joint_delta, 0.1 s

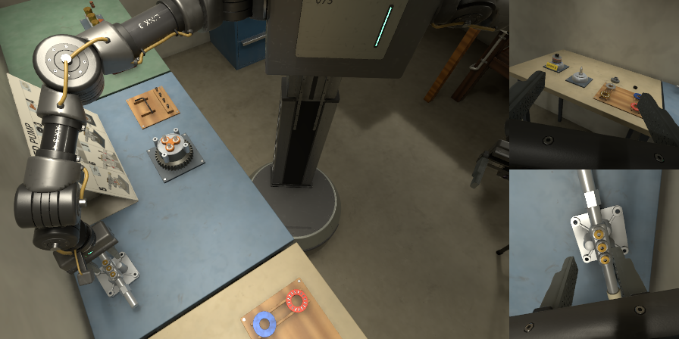R joints 92 48 -125 59 -59 19 -117, 571 -549 116, 3 3 -100, 68 -73 0, 42. L joints -30 76 -7 133 18 -3 -127, 457 331 304, 84 -54 -7, -55 -84 -5, 110. Torso joints 868. Base. Camera 772 -189 868, -54 -1 -84, -3 100 1

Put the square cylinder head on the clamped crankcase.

R459470510424493512455500 L497501502501502500500500 B500500500
